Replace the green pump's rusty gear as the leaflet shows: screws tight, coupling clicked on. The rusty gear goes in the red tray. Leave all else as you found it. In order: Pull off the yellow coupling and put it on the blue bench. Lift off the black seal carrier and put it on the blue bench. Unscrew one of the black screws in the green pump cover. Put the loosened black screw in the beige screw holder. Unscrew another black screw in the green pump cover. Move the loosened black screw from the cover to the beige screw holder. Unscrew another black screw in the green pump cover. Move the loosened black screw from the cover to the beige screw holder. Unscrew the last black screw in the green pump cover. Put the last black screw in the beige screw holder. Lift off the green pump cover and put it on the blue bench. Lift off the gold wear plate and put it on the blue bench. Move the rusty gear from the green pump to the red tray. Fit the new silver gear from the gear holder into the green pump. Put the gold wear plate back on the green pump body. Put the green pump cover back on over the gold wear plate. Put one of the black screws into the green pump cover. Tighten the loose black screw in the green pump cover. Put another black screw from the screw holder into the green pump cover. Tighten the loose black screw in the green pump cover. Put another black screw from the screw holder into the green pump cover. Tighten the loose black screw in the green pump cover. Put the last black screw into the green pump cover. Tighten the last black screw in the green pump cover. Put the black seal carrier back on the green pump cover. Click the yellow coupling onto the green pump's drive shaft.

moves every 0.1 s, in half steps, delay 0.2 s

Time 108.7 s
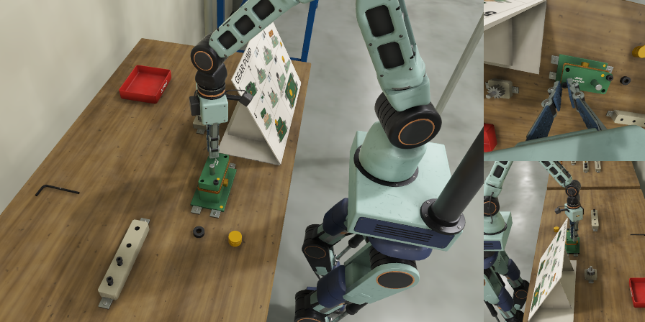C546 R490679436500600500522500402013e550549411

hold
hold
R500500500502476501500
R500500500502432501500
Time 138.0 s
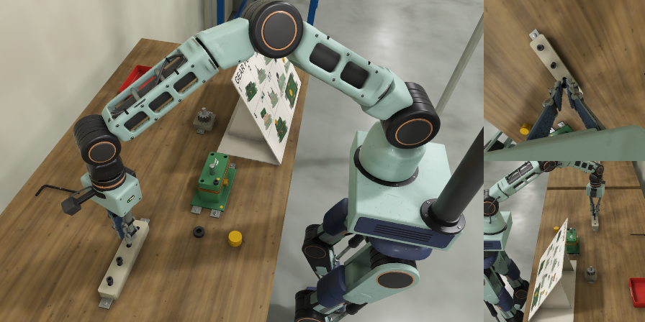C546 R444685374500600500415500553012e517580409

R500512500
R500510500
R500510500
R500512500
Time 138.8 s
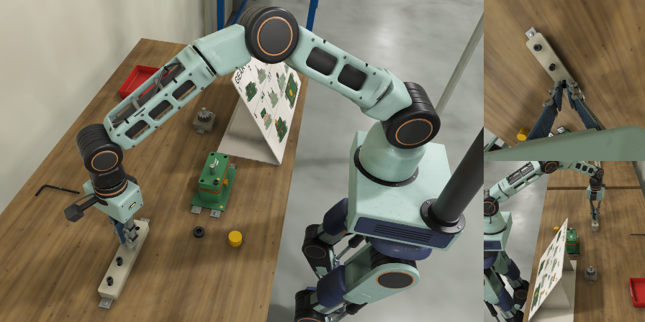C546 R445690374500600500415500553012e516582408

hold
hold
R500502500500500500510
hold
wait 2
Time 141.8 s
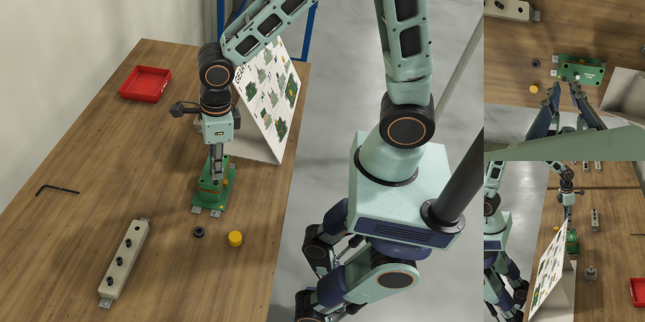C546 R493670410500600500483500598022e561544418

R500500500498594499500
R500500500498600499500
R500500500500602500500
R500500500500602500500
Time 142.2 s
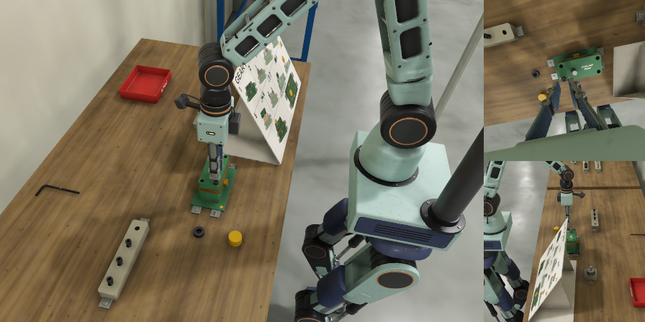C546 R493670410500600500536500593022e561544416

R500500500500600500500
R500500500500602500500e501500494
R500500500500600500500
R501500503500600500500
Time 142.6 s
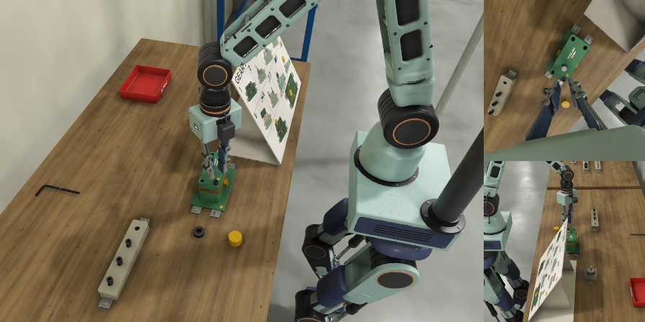C546 R493670410500600500591500541022e561544413

R500510500500568500500
R501526498500528500500
R500534500
R500534500
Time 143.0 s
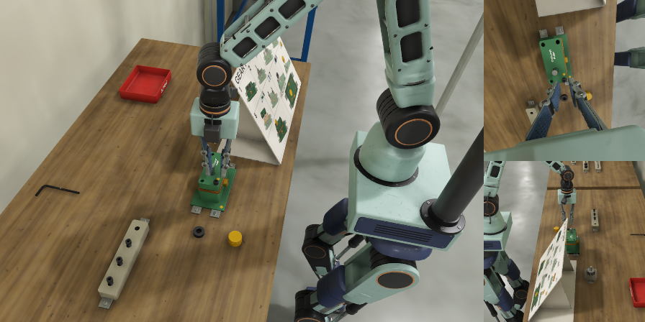C546 R493672410501600500598499482022e559545412

R500526500
R500518500
R500508500
R500502500
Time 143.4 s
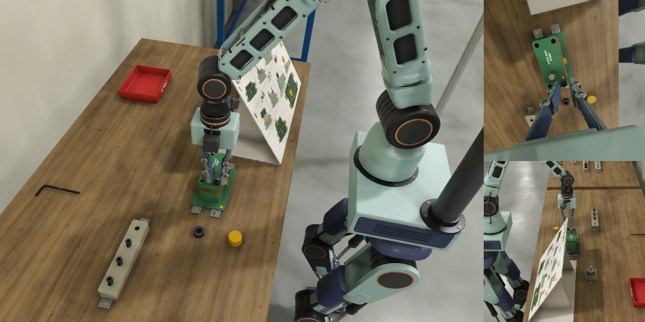C546 R493678410501600500598499482022e555546411

hold
hold
R500500500499500502478
hold
R500500500500500500500
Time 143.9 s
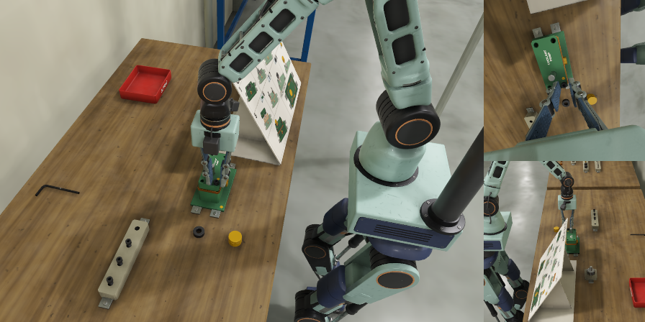C546 R493679410500600500598500482022e556546412

hold
hold
hold
R503500499500488500500
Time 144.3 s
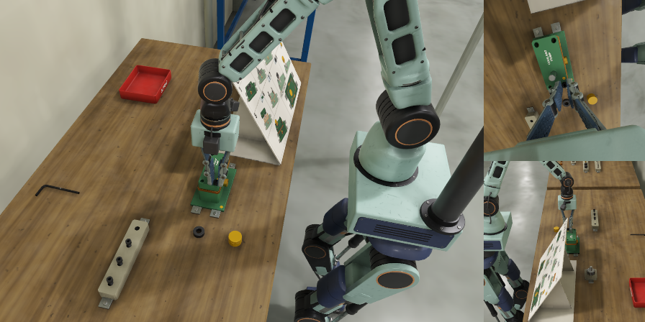C546 R493679411500600500598500482012e556546412

R503500499500448500500
R503500499501412498500
R503500499501398498500
R503500499500396500500
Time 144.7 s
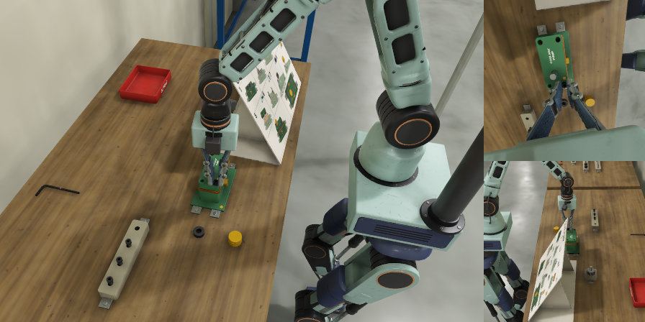C546 R493679411500600500598500517012e555546413

R503500499500396500500
R503500499501396498500
R503500499501398498500
R503500499501398498500
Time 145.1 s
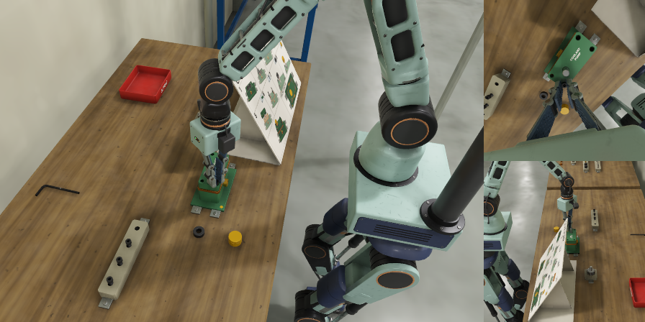C546 R493679411499600500565500576012e555547417

R503500499501396498500e499502529
R503500499501396498500
R503500499500396500500
R503500499500396500500
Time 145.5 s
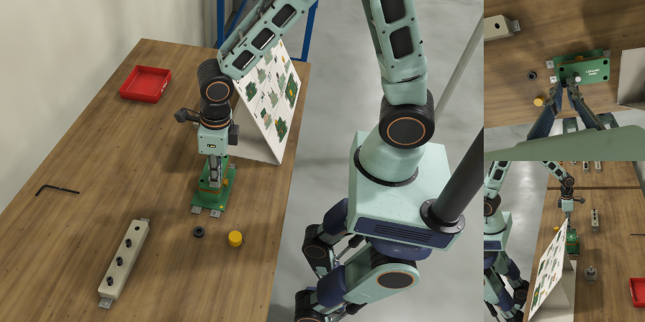C546 R493679410500600500484500599012e555547423

R503500499503396499500
R503500499503396499500
R503500499500396500500
R503498499500396500500
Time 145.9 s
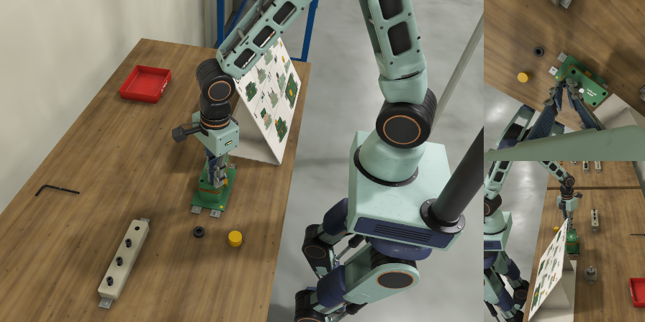C546 R493679410500600500425500566012e555548428

R503498499500396500500
R503498499500398500500
R502498501500398500500
R500498500500396500500e496516542
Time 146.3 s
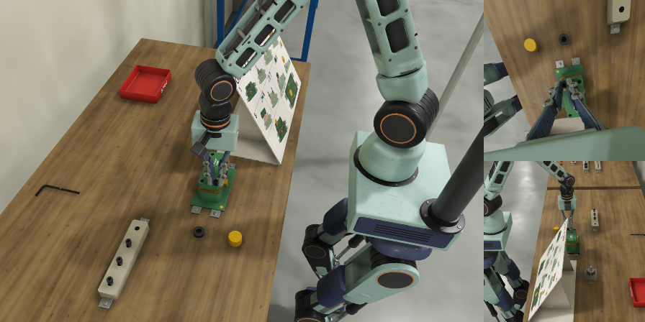C546 R493679410500600500401500484012e555550434

R501498498502396501500
R501498498502398501500
R501498498500400500500
R500498500500412500500
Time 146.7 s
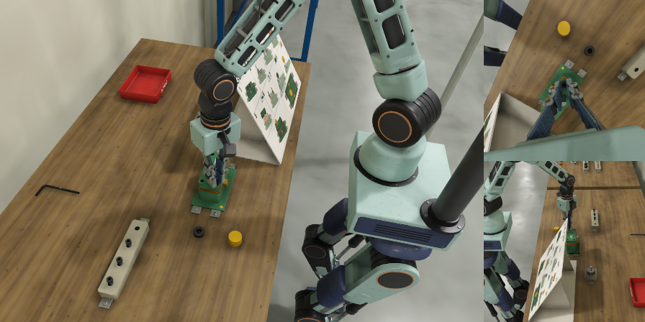C546 R493679410500600501434500425012e554553443

R500498500500450500500
hold
hold
R499498497500500500510
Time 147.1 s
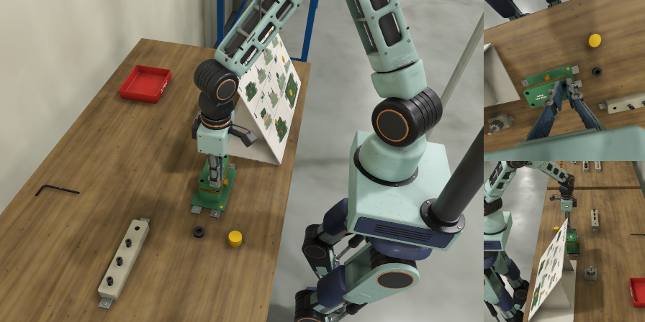C546 R493679411500600500480500402012e553556448

R499498497500500500507
hold
hold
hold
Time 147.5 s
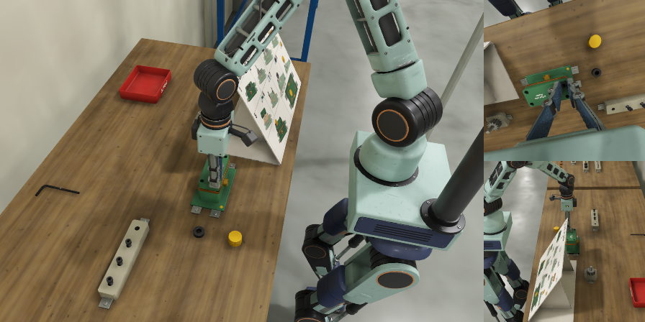C546 R493678410500600500480500402022e553556447

R502500501498532499500
R502502501498576499500
R500502500500598500500e502484466
R498500499500604500500
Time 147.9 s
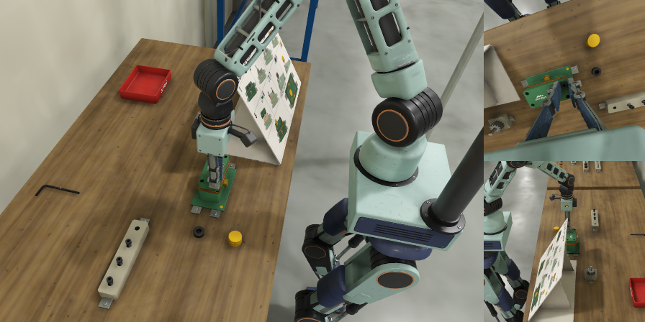C546 R493678410500600500463500407019e554554444

R499500502498604499500
R500500500500604500500
R502500501500604500500
R500500500500604500500
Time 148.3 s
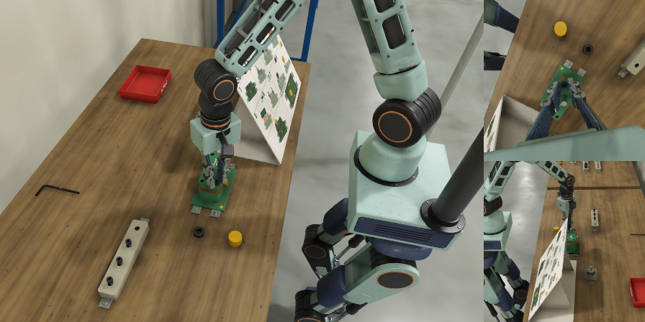C546 R493679410500600500407500462019e554551436

R500500500498604499500
R500500500498604499500
R500500500500604500500
R500500500500604500500
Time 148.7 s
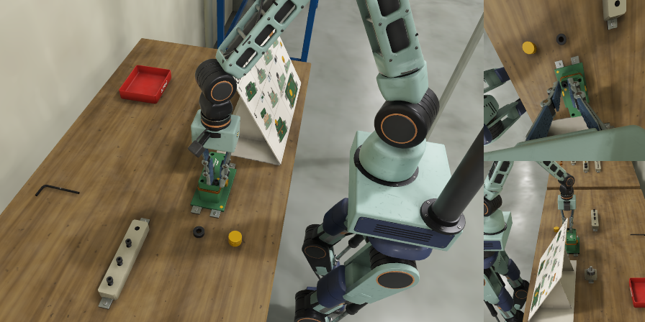C546 R493679410500600500412500548019e555549429

R500500500500606500500
R500500500500606500500
R500500500498604499500
R500500500498602499500
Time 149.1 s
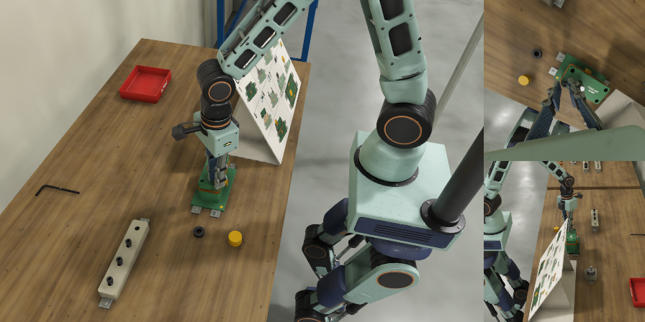C546 R493679410500600500465500594019e555547422

R502500501500604500500
R500500500500604500500e502498485
R500500500500604500500
R499500502500604500500
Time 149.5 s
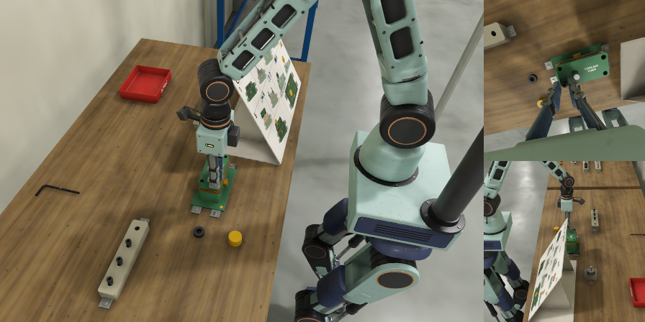C546 R493679410500600500551500586019e555547418

R500500500500604500500
R500500500500604500500
R500500500500604500500
R500500500500604500500
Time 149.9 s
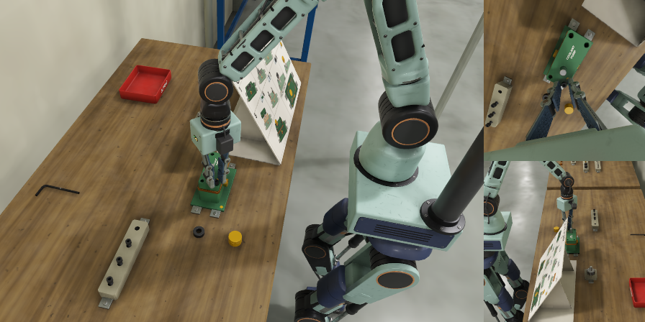C546 R493679410500600500597500523019e555546414

R502500501500604500500
R502500501499602502500
R500500500499572502500
R500500500500530500500
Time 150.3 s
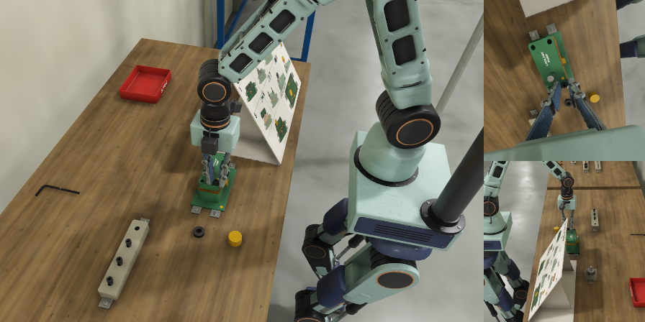C546 R493679410500600500585500447019e556546409

hold
hold
R500500500500498500481
hold
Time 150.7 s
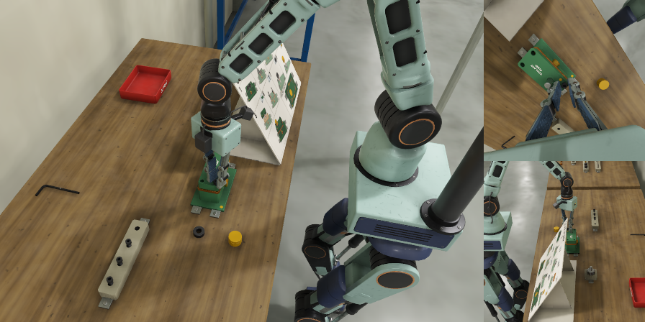C546 R493679410500600500577500436019e556546408

hold
hold
hold
hold
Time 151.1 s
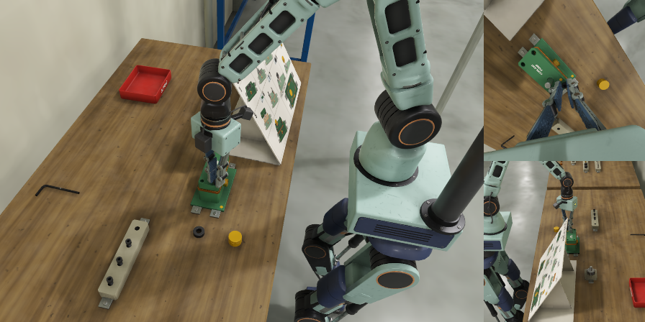C546 R493679411500600500577500436013e556546408

R501500498500488500500
R501498498500448500500
R501498498500412500500
R501498498500398500500
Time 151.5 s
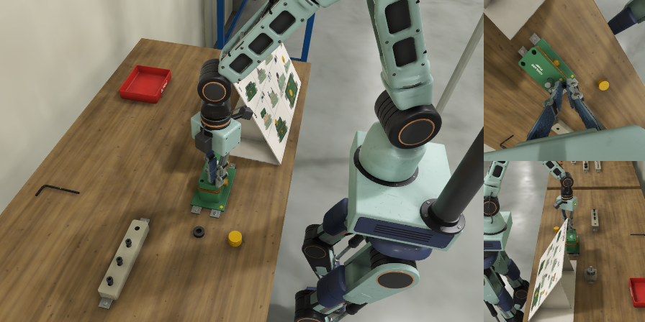C546 R493679411500600500582500443012e556546409

R501498498500396500500
R502498497500396500500e499500525
R502498497500396500500
R504498498500396500500
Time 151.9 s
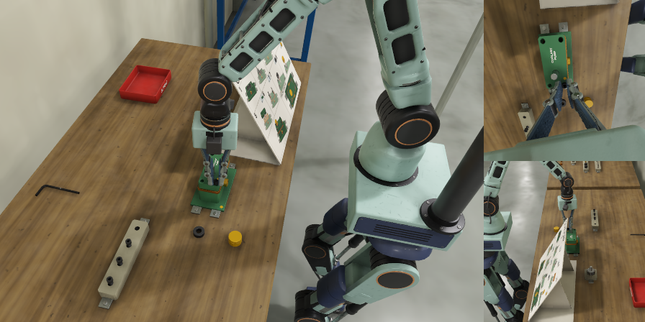C546 R493679411500600500597500526012e555546414

R504498498500396500500
R504498498501394498500
R504498498501394498500
R504498498501396498500
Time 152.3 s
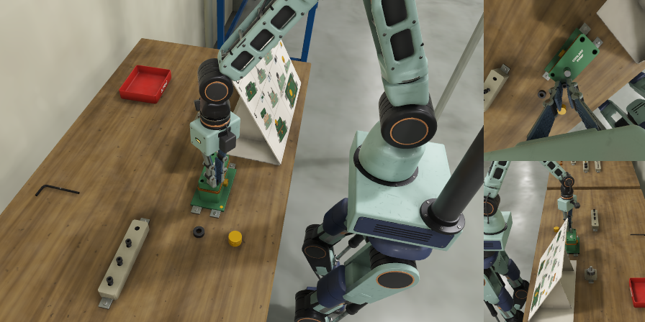C546 R493679411499600500558500581012e555547418

R505498499501396498500
R505498499501394498500
R504498500501396498500
R504498500501396498500e500506531
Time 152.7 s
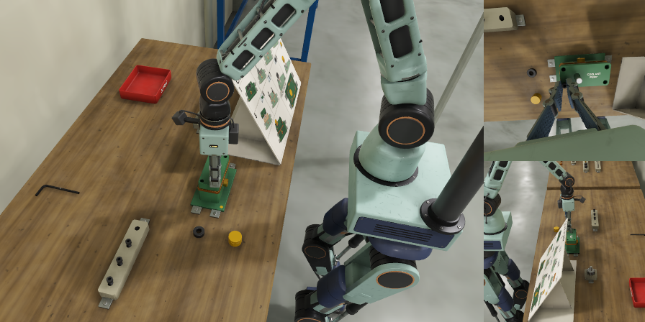C546 R493679410500600500483500598012e555547423

R504498500500398500500
R504498500500396500500
R504498500503396499500
R503498502503396499500
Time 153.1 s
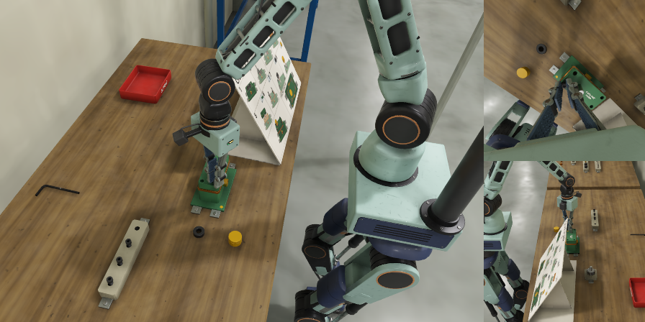C546 R493679410500600500418500557012e555549429

R502498501500396500500
R502498501500396500500
R502498501500396500500
R502498501500398500500e498516543
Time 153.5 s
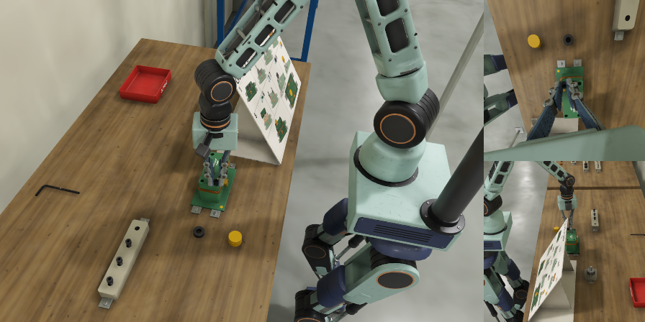C546 R493679410500600500404500471012e554551435

R500498500500396500500
R500498500500398500500
R500498500500410500500
R498498499500450500500
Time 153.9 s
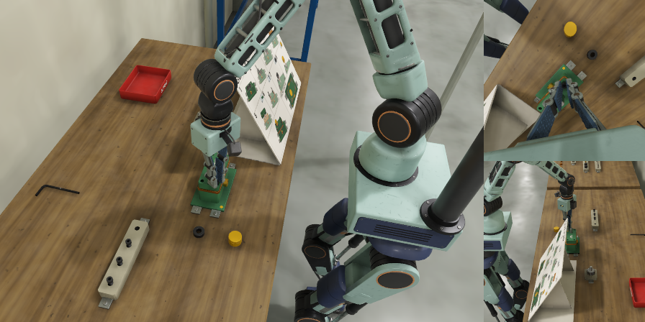C546 R493679410500600500453500412012e554555445

hold
hold
R498498499499500502510
R498498499499500502507
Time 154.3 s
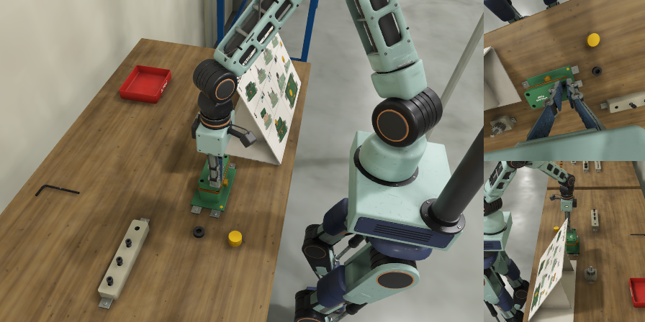C546 R493679411500600500474500403012e553556447

R500500500500502500500
hold
hold
R502500501500532500500
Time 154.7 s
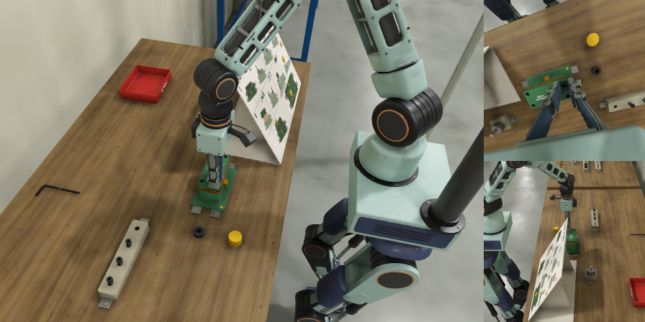C546 R493678410500600500474500403019e553556447

R502500501500574500500
R501500498500598500500
R500500500498604499500
R500500500498604499500
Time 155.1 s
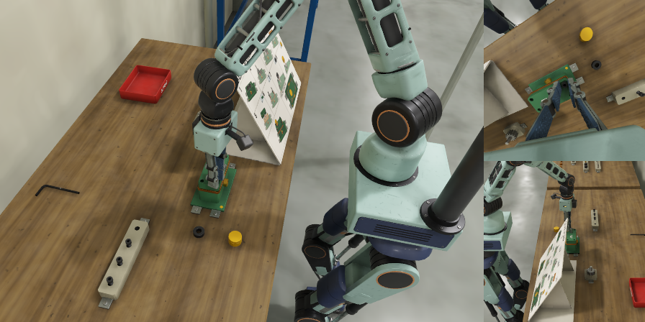C546 R493678410500600500441500419019e554553441

R500500500500602500500
R500500500500602500500
R500500500498602499500
R500500500498604499500
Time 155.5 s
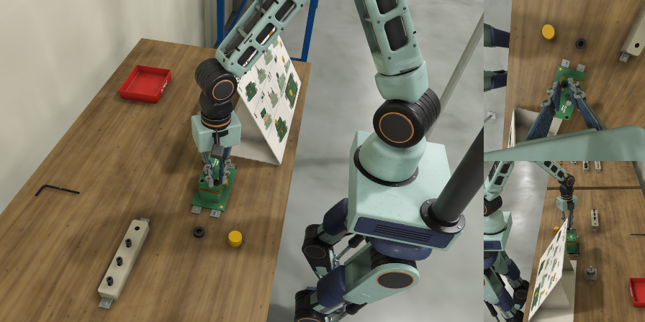C546 R493678410500600500401500485019e555550433

R500500500500604500500e500494477
R500500500501604498500
R501500503500602500500
R500500500500604500500
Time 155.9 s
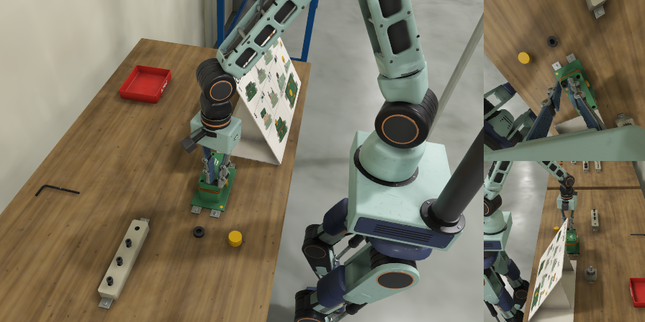C546 R493678410500600500427500568019e555548427

R501500498498604499500
R500500500500602500500
R499500502500602500500
R500500500500602500500
